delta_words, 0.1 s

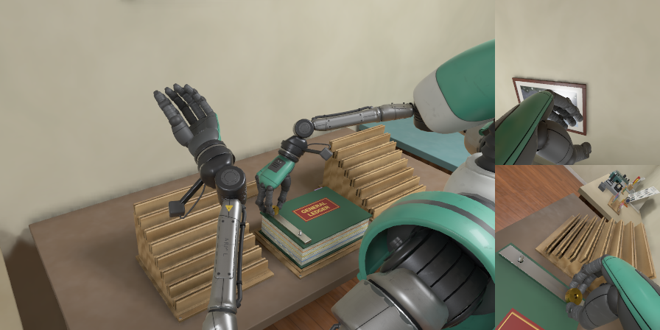R 85 640 933, 2 100 0, -78 1 -63, 19, tips 15 30 124, 24 63 125, 6 65 124, -10 40 60, -21 40 54. L -148 268 737, -63 -73 28, -4 -32 -95, 34, tips 15 -22 125, 21 -71 125, 4 -72 126, -13 -72 121, -28 -74 110. Base. Camera 738, 1 48 88, 100 -2 0

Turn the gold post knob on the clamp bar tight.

R left 1 away 1 cw 21 close 15t503524491i498486495m500490496r500501497l500501498 L left 1 down 1 tipaway 0 close 1t500500500i500500500m500499500l500500500 B500500500
